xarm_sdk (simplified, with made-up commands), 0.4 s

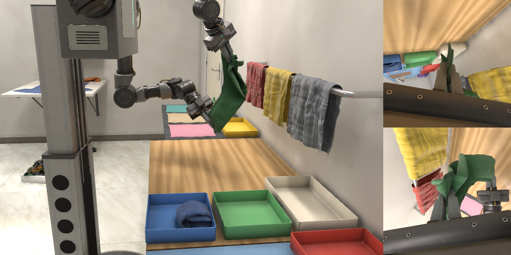R 495 62 457, 46 41 -78, -69 -39 -61, 6. L 443 118 187, 58 -58 -57, 81 36 46, 4. Base. Camera 362 -1164 537, -1 96 -28, 100 1 1
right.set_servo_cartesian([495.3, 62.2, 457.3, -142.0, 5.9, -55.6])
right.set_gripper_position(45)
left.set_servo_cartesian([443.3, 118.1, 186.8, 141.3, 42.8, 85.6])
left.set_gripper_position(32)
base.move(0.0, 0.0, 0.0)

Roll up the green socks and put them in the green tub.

right.set_servo_cartesian([500.4, 59.2, 452.6, -142.1, 6.0, -59.5])
right.set_gripper_position(32)
left.set_servo_cartesian([432.8, 87.2, 207.4, 134.7, 47.9, 76.0])
left.set_gripper_position(25)
